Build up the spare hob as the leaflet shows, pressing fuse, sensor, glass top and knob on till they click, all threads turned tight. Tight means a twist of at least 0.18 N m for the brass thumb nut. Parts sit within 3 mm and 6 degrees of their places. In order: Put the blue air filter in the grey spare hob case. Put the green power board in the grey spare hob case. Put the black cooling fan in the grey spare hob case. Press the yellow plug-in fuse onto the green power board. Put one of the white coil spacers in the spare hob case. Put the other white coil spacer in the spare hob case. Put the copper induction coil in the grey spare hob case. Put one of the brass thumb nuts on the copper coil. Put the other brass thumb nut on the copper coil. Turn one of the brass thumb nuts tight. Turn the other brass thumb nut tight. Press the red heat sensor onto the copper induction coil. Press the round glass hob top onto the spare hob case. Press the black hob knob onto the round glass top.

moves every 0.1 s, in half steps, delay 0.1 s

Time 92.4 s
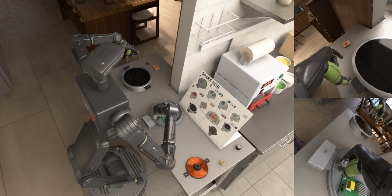C550 R521794459499600501448499585003t516534625i516559626m507545563r490543556l478542551e527770370 L477771582506598482406499465048t515496624i515410625m506456574r490459566l479461559e386710548

hold
hold
hold
Rt501507498i500493498
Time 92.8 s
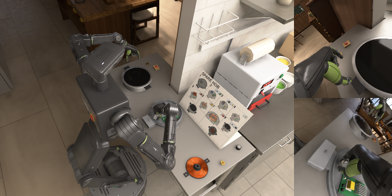C550 R521794459499600501448499585003t516534624i516559626m507545563r490543556l478542551e527770370 L477771582506598482406499465048t515496624i515410625m506456574r490459566l479461559e386710548

Rt500502500i500498500
Rt500499500i500501500
Rt500497500i500503500
Rt500495499i500505499m500500501
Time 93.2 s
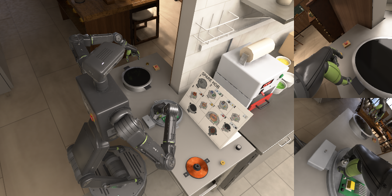C550 R521794459499600501448499585006t516533625i516561626m507545563r490543556l478542551e527770370 L477771582506598482406499465048t515496624i515410625m506456574r490459566l479461559e386710548

R499498498t500485500i500516499m500500502r500498503l500499501
Rt499488500i499513500m500499507r500498506l501498505
Ri499508500r500499505l500498504
Rm499500506r500500503l501499506
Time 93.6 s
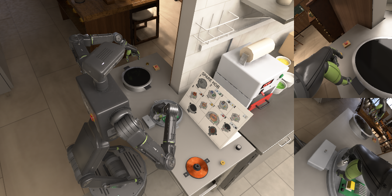C550 R521795459499600501448499585025t516520624i515575626m507544569r490541561l478540555e527770370 L477771582506598482406499465048t515496624i515410625m506456574r490459566l479461559e386710548

Rm499499505r500500502
Rr500500502l501499504
Rm500500502r500500502l500500502
R499492496i500499500m500500501r500500502l500500501
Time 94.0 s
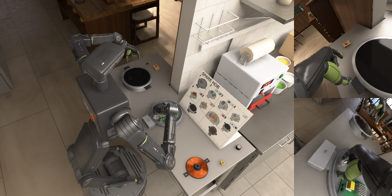C550 R521794459499600501448499585025t515519624i515575626m506543573r490541564l479539559e527770370 L477771582506598482406499465048t515496624i515410625m506456574r490459566l479461559e386710548

R499476496r500500502
R499456496m500500501
R502436493
R510430483
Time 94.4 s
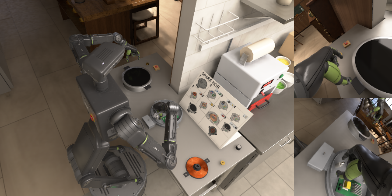C550 R521786459499600501448499585025t515519624i515575626m506543574r490541565l478539559e530767371 L477771582506598482406499465048t515496624i515410625m506456574r490459566l479461559e386710548

R529448451
R547472422
R555490409
R556494408
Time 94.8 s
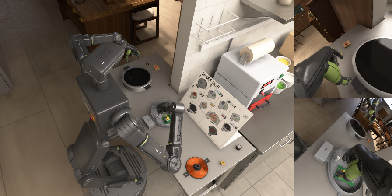C550 R530779445499600501448499585025t515519624i515575626m506543574r490541565l478539559e533761359 L477771582506598482406500465048t515496624i515410625m506456574r490459566l479461559e386710548

R556498411e487468422
R556500411e483468428
R556502411499500498500
R557504410
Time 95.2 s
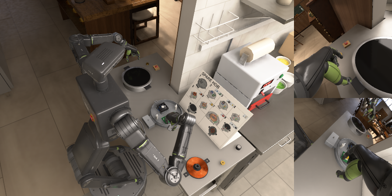C550 R542779426499600501448499585025t515519624i515574626m506543574r490541565l478539559e529754342 L477771582506598482406499465048t515496624i515410625m506456574r490459566l479461559e386711548

R557504410
R555506409
R555508409
R556508411
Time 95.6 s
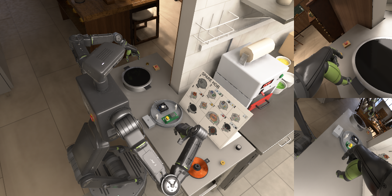C550 R554780407499600501448499585025t515519624i515574626m506543574r490541565l478539559e525745330 L477771582506598482406500465048t515496624i515410625m506456574r490459566l479461559e386711548

R556508411
R554510412
R554512415499500498500
R549514419
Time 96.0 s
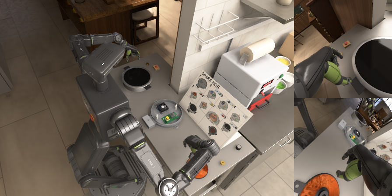C550 R566783389500600501448499585025t515519624i515574626m506543574r490541565l478539559e523739325 L477771582506598482406500465048t515496624i515410625m506456574r490459566l479461559e386711548

R543514428
R538516437497500500500
R530518450
R522520463
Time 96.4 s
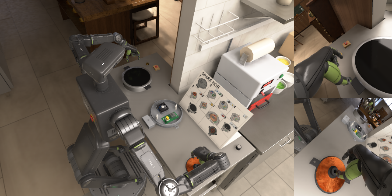C550 R574786375500600501448499585025t515519624i515574626m506543574r490541565l478539559e524738325 L477770582506598482406499465048t515496624i515410625m506456574r490459566l479461559e386711548

R511514482
hold
R497498500
hold
